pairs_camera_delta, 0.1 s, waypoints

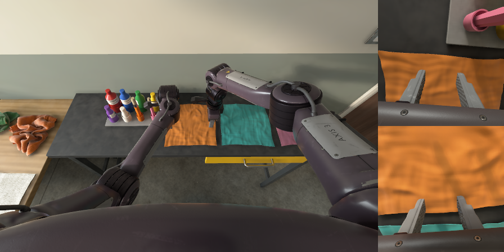R 109 -28 829, 0 53 85, 0 -85 53, 48. L -90 -22 796, -7 46 89, -1 -89 46, 48. Base. Head 0 57. Camera 1568, 0 -54 -84

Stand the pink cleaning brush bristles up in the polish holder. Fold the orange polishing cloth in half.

R: position x=+0 y=+4 z=+8 rotation rx=-0.1 ry=-0.2 rz=+0.1 | L: position x=+0 y=-2 z=+25 rotation rx=-4.7 ry=-0.3 rz=-8.5 grip=+3 | base forward=+0 left=+0 turn_left=+0.0 | head pan=+0.9 tilt=-0.2
